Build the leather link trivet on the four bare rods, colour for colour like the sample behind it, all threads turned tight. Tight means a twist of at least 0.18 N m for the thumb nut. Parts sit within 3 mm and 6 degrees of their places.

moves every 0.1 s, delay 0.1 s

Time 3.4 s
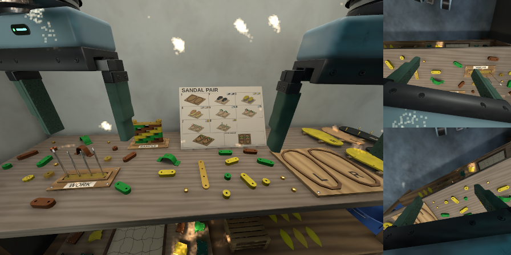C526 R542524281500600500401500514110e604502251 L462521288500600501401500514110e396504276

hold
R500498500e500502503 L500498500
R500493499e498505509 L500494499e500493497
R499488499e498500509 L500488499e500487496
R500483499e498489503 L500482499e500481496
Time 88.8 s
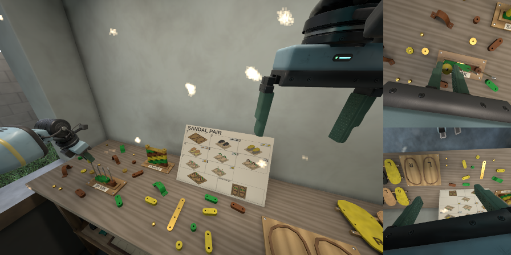C526 R544527296500600500401500514110e602508262 L375602371507594535594505467021e370556275

L501503500
L502503501
L502503500
L501503499502501500500
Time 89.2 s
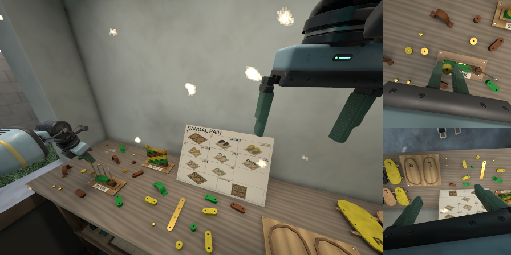C526 R544527296500600500401500514110e602508262 L375604371507594535594505467021e370557275

L501503499504501500500
L500502499504500500500
L500502499504500499500
L500501499504500498500
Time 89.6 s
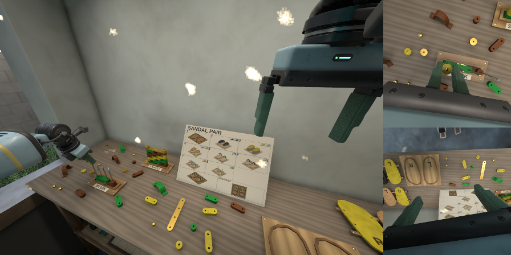C526 R544527296500600500401500514110e602508262 L375605371507592539594507467021e368557272

L499502498503500497500
L499502499502500497500
L499502500501500497500
L499503500499500498500
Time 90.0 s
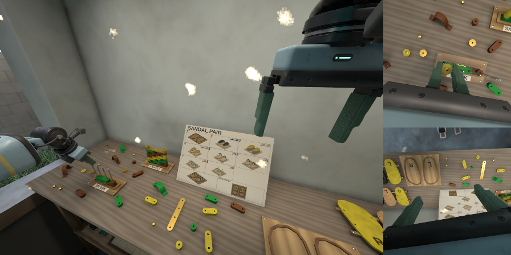C526 R544527296500600500401500514110e602508262 L375606370510590543594505467021e367558270

L499505501497500499500
L499506502496500499500
L499505502496500498500e506498507
L499503501
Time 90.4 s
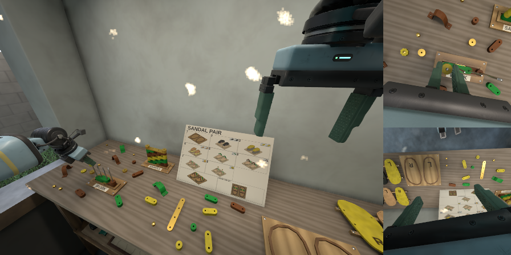C526 R544527296500600500401500514110e602508262 L375608371513591539594501467021e369558272

hold
hold
hold
L500509500
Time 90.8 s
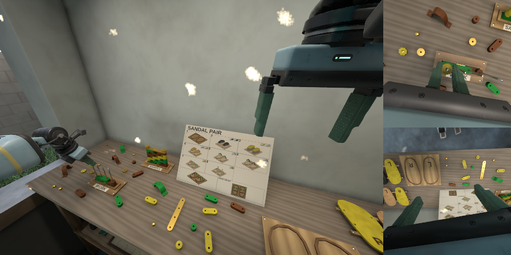C526 R544527296500600500401500514110e602508262 L375608371513591538594500467021e369558273

L500519500
L500528500
L500531500
L500530500
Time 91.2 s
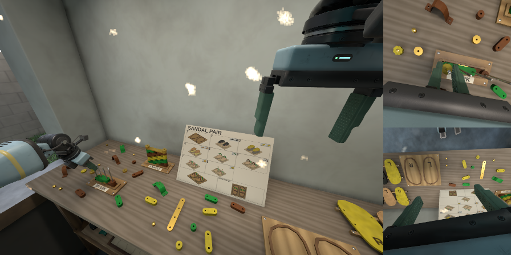C526 R544527296500600500401500514110e602508262 L375617371513592538594500467021e369560273

L500524500
L500517500499500500500
L500511500
L500506500500500500500
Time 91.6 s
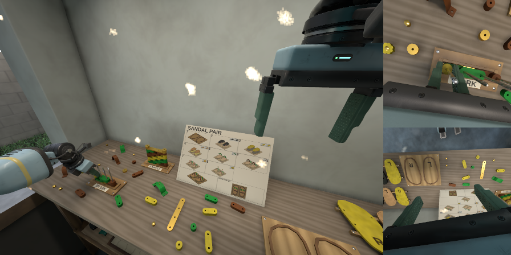C526 R544527296500600500401500514110e602508262 L375627371514592537594500467021e371565274

hold
hold
hold
L500500500500500500510
L500500500500500500508
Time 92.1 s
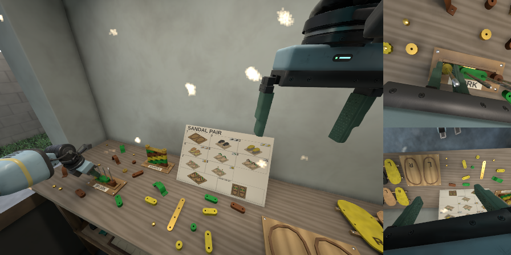C526 R544527296500600500401500514110e602508262 L375627371514592538594500467022e371565274

hold
hold
L499496497
L498488493
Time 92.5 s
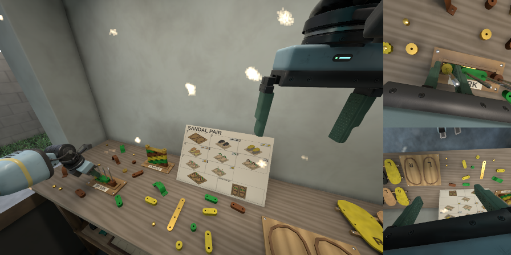C526 R544527296500600500401500514110e602508262 L375627371514592537594500467029e370565274

L498482484
L498481470
L512485464
L535491467
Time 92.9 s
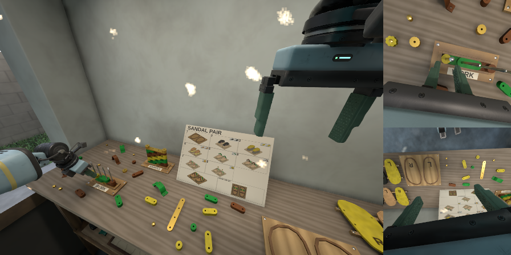C526 R544527296500600499401500514110e602508262 L374620362513592538594500467029e363560262

L553496473499501500500
L558498476
L559498476
L558498476e502499504
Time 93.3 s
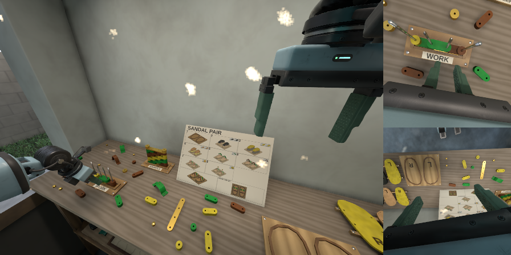C526 R544527296500600499401500514110e602508262 L396618350513592537594500466029e360559258

L559498477500501500500e505499510
L559498479
L559499481499501500500
L560498484
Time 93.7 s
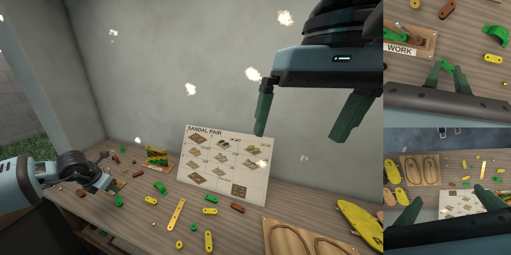C526 R544527296500600499401500514110e602508262 L422617341513592537594500465029e364560265

L561498487500501500500
L561498490500501500500e529509536
L562497493500501500500e534506538
L562497497500501500500e540507539
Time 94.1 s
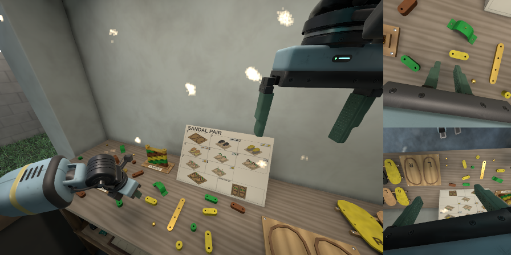C526 R544527296500600499401501514110e602508262 L449616336514592537593500464029e376564280

L562498500500501500500e545507538
L562499502
L563497504500501500500
L562498504500501500500
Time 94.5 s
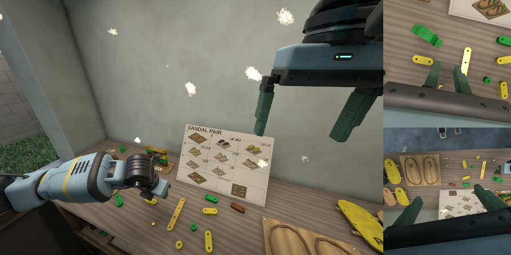C526 R544526296500600499401501514110e602508262 L476615336514592536593500463029e397567296

L562498504
L561498505501501500500e557499517
L557500505e555498512
L552503505e550500508
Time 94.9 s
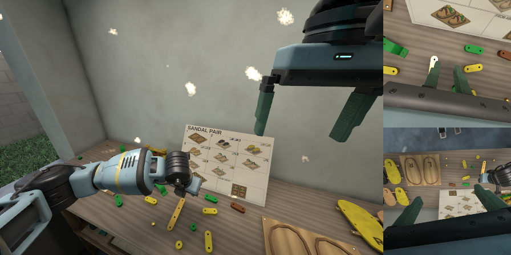C526 R544527296500600499401501514110e602508262 L500614338514592536593500462029e416568303

L542510505
L532515506
L520517505
L511517504
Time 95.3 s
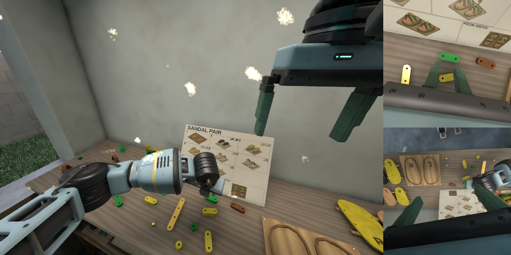C526 R544526296500600500401500514110e602508262 L520619341514592536592501462029e437570305

L504511503
hold
hold
hold
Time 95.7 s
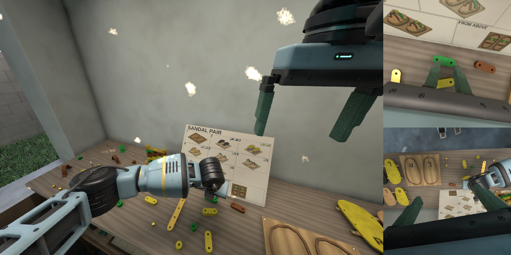C526 R544526296500600500401500514110e602508262 L522623342515592536592500462029e438571304

hold
L499503501500501500540
L498506502500501500540
L497508502500500500537
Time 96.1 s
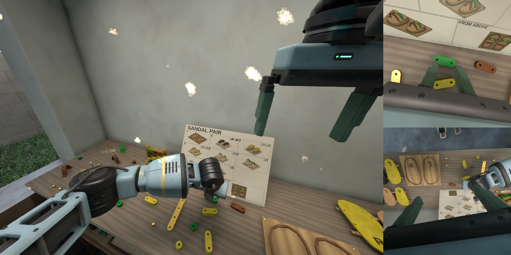C526 R544526296500600500401500514110e602508262 L521624342515592536592500461051e438572304

L498510502
L499512503
L500514504
L501514505
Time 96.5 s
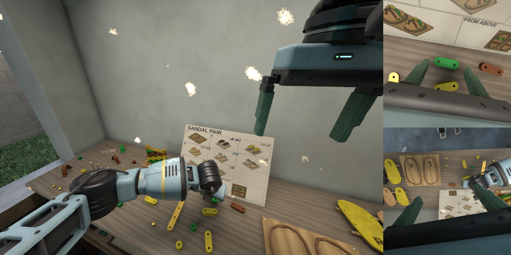C526 R544526296500600500401500514110e602508262 L520629344515592536592500461074e438574304

L502513505
L502511505
L501508503
L501504501
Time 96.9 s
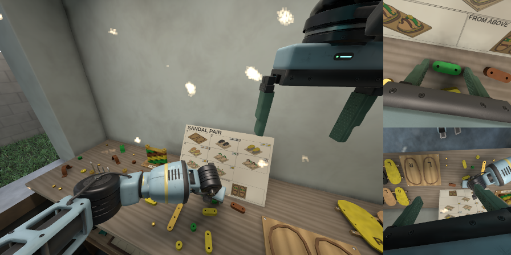C526 R544526296500600500401500514110e602508262 L521634346515592536592500461074e439576303

hold
hold
L500500500500500500460
L500500500500500500460
L500500500500500500460
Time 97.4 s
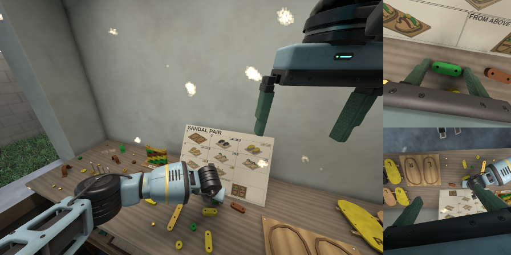C526 R544526296500600500401500514110e602508262 L521634346515592536592500461063e439577303

L500500500500500500460
L500498500500500500490
L500490500500500500490
L499480501500500500490
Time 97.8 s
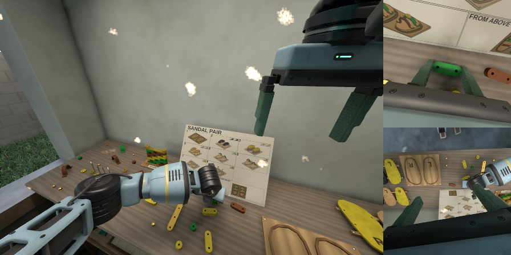C526 R544526296500600500401500514110e602508262 L521634345515592536592500461058e439576303

L492470501
L482464502499500500500
L465470504499499501500
L450480506
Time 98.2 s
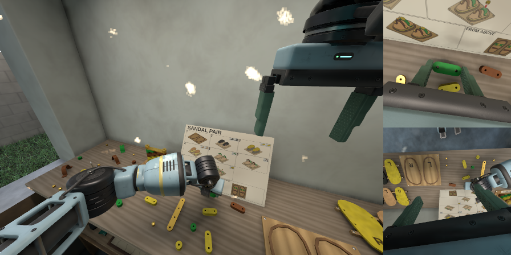C526 R544526296500600500401500514110e602508262 L516620346515592536592500461058e431569305

L441486507499499501500e448489495
L440486507499499501500e449488492
L441486506499499502500e451489489
L442488505e454491486
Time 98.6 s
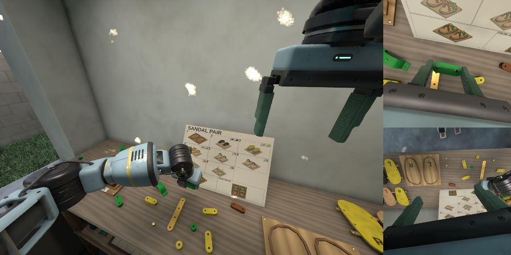C526 R544527296500600500401500514110e602509262 L491614349513593536593501463058e409565301

L441487507499499502500
L441487507
L441487507499499501500
L441487507499499502500
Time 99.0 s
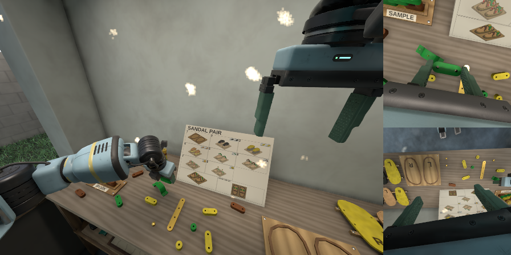C526 R544527296500600500401500514110e602508262 L465608351511593535593503464058e390562292

L441487507499499502500
L441487506499498502500
L441487506e472489476
L442487507499499501500
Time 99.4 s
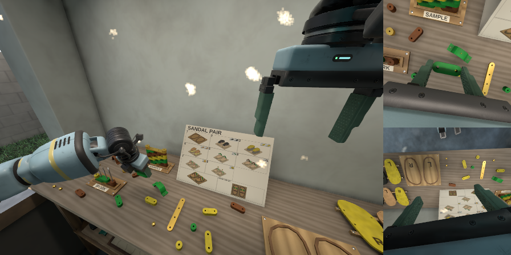C526 R544527296500600500401500514110e602508262 L439602354508594534594505465058e377558282

L441488507499499501500
L443489507499499501500
L448493506
L454497505500499501500
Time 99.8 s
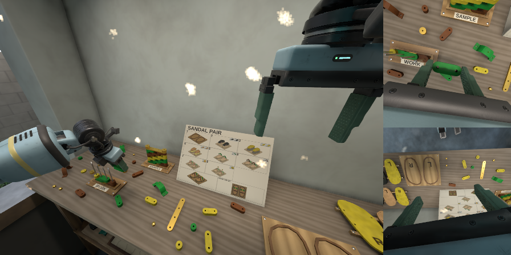C526 R544527296500600500401500514110e602508262 L414598356506594533594506466058e369556273

L461502504
L469505504
L477506503
L485505502
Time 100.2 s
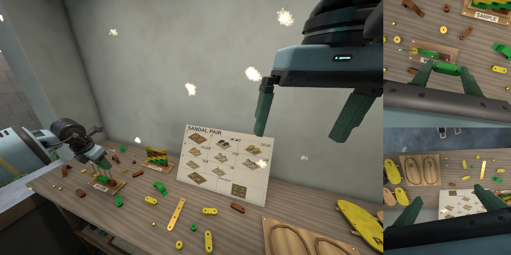C526 R544527296500600500401500514110e602508262 L400598358505594533594506467058e366556269

L492503501
hold
hold
hold
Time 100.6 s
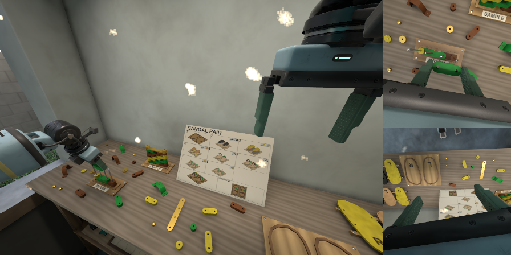C526 R544527296500600500401500514110e602508262 L395600358505594533594507467058e365556268

L501500501
L502500503
L502500505
L503500506500501500500
L503500506
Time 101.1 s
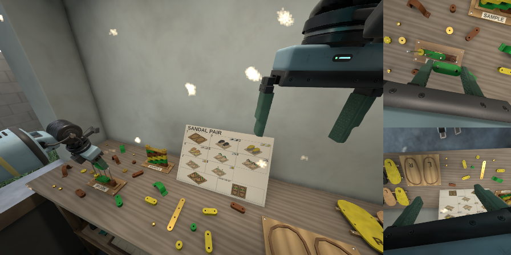C526 R544527296500600500401500514110e602508262 L396600360505594533594507467058e367556270

L502500506
L502500505
L503501505501500499500
L502502505
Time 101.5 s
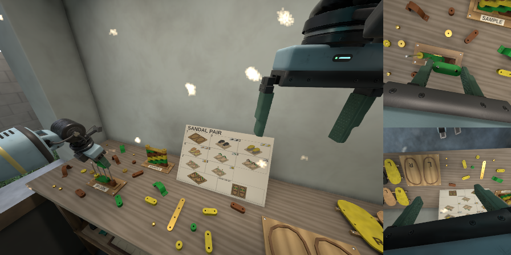C526 R544527296500600500401500514110e602508262 L397600362506594533594506466058e368557272

L501503503
L500503501
L500504500
L500504500
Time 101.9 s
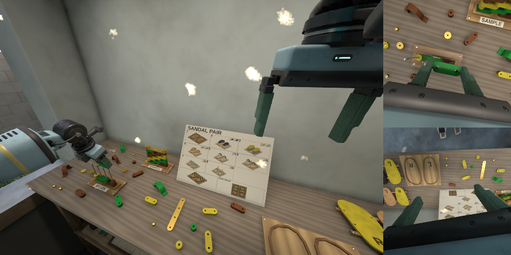C526 R544527296500600500401500514110e602508262 L397601363506594534594506466058e368557272

L500504500
L500504500
L501504500e500497501
L501503501
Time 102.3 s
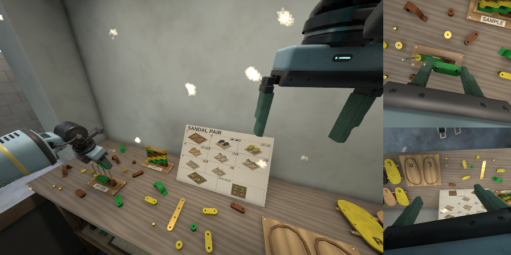C526 R544527296500600500401500514110e602508262 L398603363506594534594506466058e368557272

L501502501
L502503500
L502504500
L501505500
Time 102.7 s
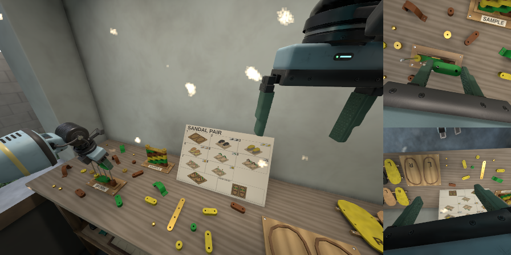C526 R544526296500600500401500514110e602508262 L398604363506594534594506467058e368557272

L500505500500500499500
L499505499501500498500
L498505499502500497500
L498504499502500496500
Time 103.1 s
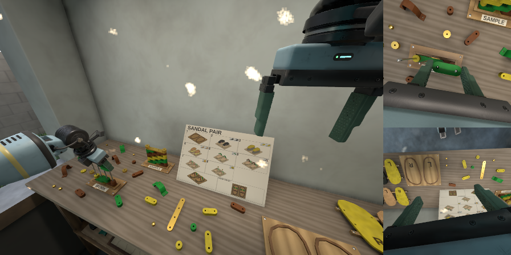C526 R544526296500600500401500514110e602508262 L398606363508593535594504467058e367557271

L499504500502500496500
L499504500502500497500
hold
hold
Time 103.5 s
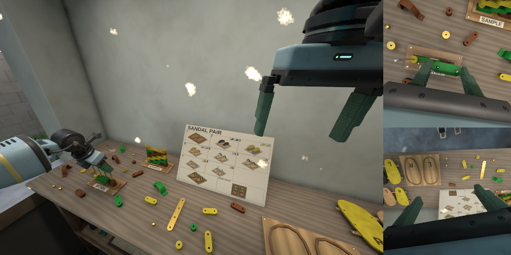C526 R544526296500600500401500514110e602508262 L397608363513592537594501467058e366558269

L500500500
hold
L500504500
L500511500
L500519500
L500525500500500499500
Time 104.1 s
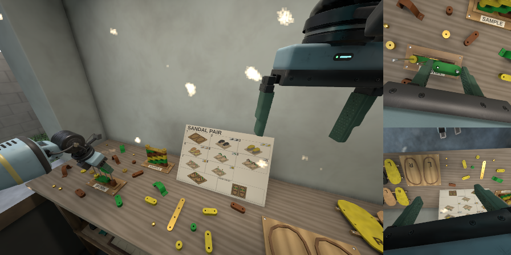C526 R544526296500600500401500514110e602508262 L397610363512592537594501467058e366559269

L500525500
L500522499
L500517499501500500500
L499512500
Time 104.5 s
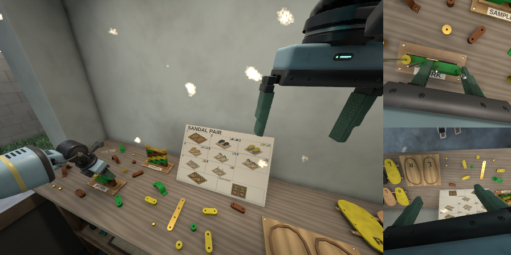C526 R544526296500600500401500514110e602508262 L397621363513592537594500467058e367562269

L499507500
hold
hold
hold
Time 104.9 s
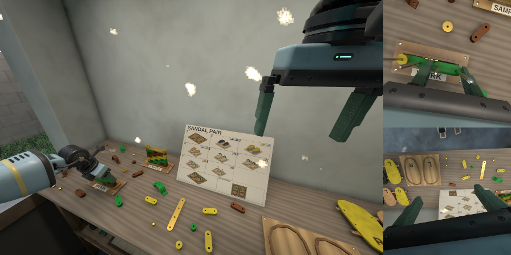C526 R544526296500600500401500514110e602508262 L397624363513592538594500467058e367563269

L500500500500500500510
L500500500500500500508
hold
hold
L499495498
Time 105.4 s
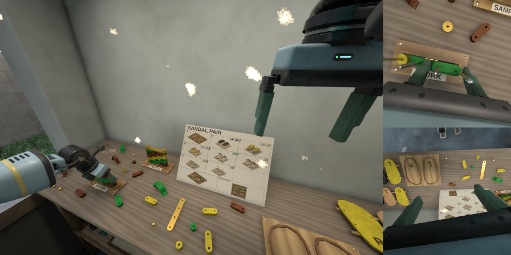C526 R544526296500600500401500514110e602508262 L397624363513592538594500467066e367563269

L498487494
L498482484
L500481470
L514486466499499500500
